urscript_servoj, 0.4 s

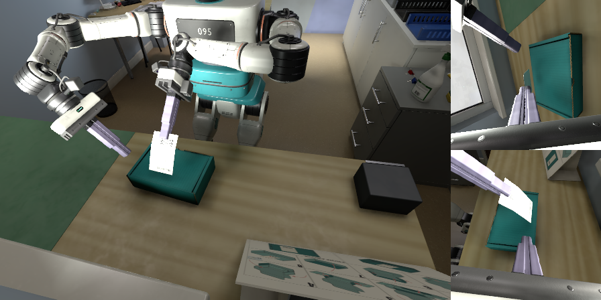R joints 102 38 -101 74 -50 69 -59, 560 -110 881, 1 57 -82, 100 -2 0, 0. L joints 98 13 -92 119 46 -100 12, 496 -2 913, 79 0 -61, -61 0 -79, 0. Torso joints 221. Base. Camera 859 323 1335, -62 -25 -74, -31 95 -6
servoj([1.7776, 0.6620, -1.7607, 1.2976, -0.8804, 1.2099, -1.0276]) # right
rq_move(255) # right
servoj([1.7126, 0.2241, -1.6017, 2.0769, 0.8030, -1.7507, 0.2180]) # left
rq_move(255) # left
set_torso([0.221])
set_base([0.000, 0.000, 0.0000])

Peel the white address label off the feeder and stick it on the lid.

servoj([1.7767, 0.6630, -1.7601, 1.2974, -0.8795, 1.2097, -1.0291]) # right
servoj([1.7055, 0.1689, -1.6254, 2.0356, 0.7498, -1.7457, 0.2306]) # left
set_base([0.000, 0.000, -0.0001])
